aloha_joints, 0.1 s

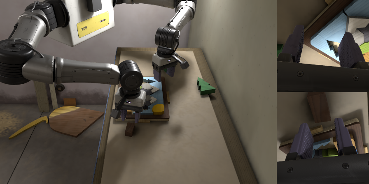R joints 95 51 -107 102 -90 77 -62, 526 -280 73, 0 0 -100, -92 -38 0, 38. L joints 89 16 -97 96 88 -83 60, 494 -8 88, 0 0 -100, -35 -93 0, 58. Torso joints 411. Base. Camera 915 -758 653, -47 64 -61, 80 60 0
[1.560, 0.275, -1.691, 1.677, 1.544, -1.447, 1.042, 0.62, 1.655, 0.882, -1.864, 1.774, -1.565, 1.337, -1.082, 0.40, 0.411, 0.000, 0.000, 0.000]

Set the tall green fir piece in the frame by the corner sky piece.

[1.552, 0.360, -1.688, 1.624, 1.543, -1.445, 0.800, 0.65, 1.655, 0.883, -1.864, 1.774, -1.565, 1.337, -1.082, 0.40, 0.411, 0.000, 0.000, 0.000]
